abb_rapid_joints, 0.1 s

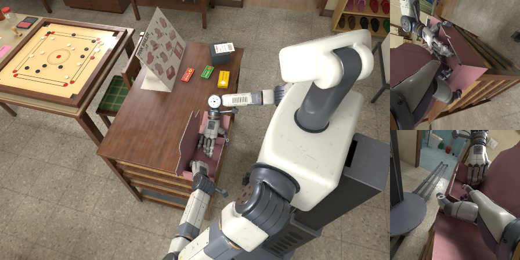R joints 13 29 -33 83 81 -80 -79, 374 -133 823, -22 15 -96, -12 98 18, 62, tips 79 56 93, 26 143 97, 3 123 124, -14 115 119, -42 126 81. L joints 30 44 -86 116 2 -41 8, 372 68 853, 44 10 -89, -22 98 1, 29, tips 14 -26 123, 21 -67 124, 4 -73 124, -12 -72 121, -28 -74 109. Torso joints 849. Base. Camera 83 432 1965, 32 -44 -84, -86 -50 -7
T_ROB_R: MoveAbsJ [13.4,29.3,-32.8,82.8,81.4,-79.9,-78.9], vmax, fine, tool0;
T_ROB_R: g_MoveTo 61.7;
T_ROB_R: Set_thumb [78.9,56.3,92.8];
T_ROB_R: Set_index [26.4,143.1,96.9];
T_ROB_R: Set_middle [3.2,122.8,124.0];
T_ROB_R: Set_ring [-14.1,114.9,119.5];
T_ROB_R: Set_little [-41.9,126.3,80.6];
T_ROB_L: MoveAbsJ [30.1,44.3,-85.8,115.9,1.7,-41.3,8.4], vmax, fine, tool0;
T_ROB_L: g_MoveTo 28.5;
T_ROB_L: Set_thumb [14.4,-26.3,122.8];
T_ROB_L: Set_index [21.0,-66.8,123.5];
T_ROB_L: Set_middle [4.0,-72.8,124.0];
T_ROB_L: Set_ring [-12.4,-71.7,121.4];
T_ROB_L: Set_little [-27.5,-74.2,109.4];
Set_torso [848.8];
Set_base [0.0,0.0,0.0];

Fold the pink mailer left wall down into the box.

T_ROB_R: MoveAbsJ [14.1,29.1,-33.4,82.2,81.0,-80.9,-77.2], vmax, fine, tool0;
T_ROB_R: g_MoveTo 46.5;
T_ROB_R: Set_thumb [77.1,59.4,92.0];
T_ROB_R: Set_index [26.3,143.2,96.9];
T_ROB_R: Set_middle [3.7,119.2,125.6];
T_ROB_R: Set_ring [-13.5,110.7,120.9];
T_ROB_R: Set_little [-41.2,127.7,78.4];
T_ROB_L: MoveAbsJ [31.1,44.5,-86.6,114.1,4.5,-38.7,7.7], vmax, fine, tool0;
T_ROB_L: g_MoveTo 6.2;
T_ROB_L: Set_thumb [17.8,-44.4,118.1];
T_ROB_L: Set_index [21.0,-61.9,123.5];
T_ROB_L: Set_middle [4.0,-68.8,124.0];
T_ROB_L: Set_ring [-12.4,-68.8,121.4];
T_ROB_L: Set_little [-27.5,-71.4,109.4];
